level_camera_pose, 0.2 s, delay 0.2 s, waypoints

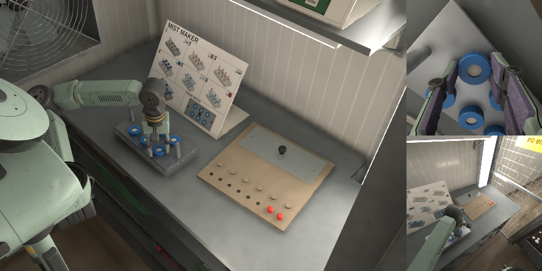R -153 1011 938, 0 100 0, -100 0 -4, 42. Camera 1074, 0 71 70, 100 0 0
R462753484500600500400500496042

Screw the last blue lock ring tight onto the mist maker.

R462753484500600500402500519036
